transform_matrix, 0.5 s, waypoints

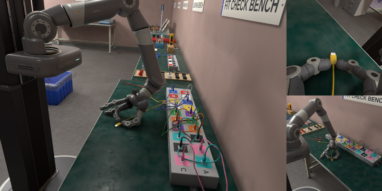R 405 30 762, -45 -69 -57, -89 43 16, 9, tips 0 -19 158, 30 110 168, 0 14 160, -30 117 163. Base. Camera 689 -799 1280, -20 90 -39, 97 24 6
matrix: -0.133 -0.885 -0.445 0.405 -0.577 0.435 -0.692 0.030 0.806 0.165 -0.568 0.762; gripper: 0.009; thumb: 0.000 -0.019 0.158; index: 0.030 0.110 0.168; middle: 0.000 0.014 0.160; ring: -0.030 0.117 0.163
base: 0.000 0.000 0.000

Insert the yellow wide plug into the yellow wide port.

matrix: -0.219 -0.836 -0.503 0.426 -0.572 0.527 -0.629 0.045 0.791 0.150 -0.593 0.824; gripper: 0.000; thumb: 0.000 -0.004 0.150; index: 0.030 0.096 0.176; middle: 0.000 -0.008 0.147; ring: -0.030 0.105 0.172
